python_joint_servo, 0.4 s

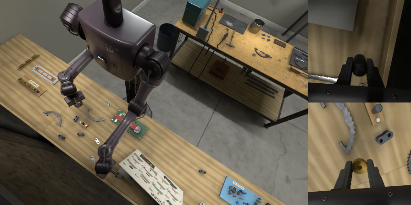R joints -23 6 2 112 -56 -83 -13, 312 -198 919, 5 -1 -100, 94 -34 5, 26. L joints 17 -4 1 68 30 -81 59, 533 237 898, 4 0 -100, 100 -4 4, 23. Torso joints 943. Base. Camera 468 387 1967, -41 -13 -90, -53 84 11
right.servo_j([-0.402, 0.107, 0.041, 1.954, -0.984, -1.441, -0.230])
right.gripper.move(0.026)
left.servo_j([0.288, -0.069, 0.013, 1.191, 0.522, -1.419, 1.021])
left.gripper.move(0.023)
torso.move(0.943)
base.move(0.000, 0.000, 0.000)

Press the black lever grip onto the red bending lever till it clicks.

right.servo_j([-0.363, 0.473, -0.453, 2.044, -0.882, -1.341, -0.293])
right.gripper.move(0.016)
left.servo_j([0.058, 0.031, -0.153, 1.774, 0.491, -1.547, 0.834])
left.gripper.move(0.015)
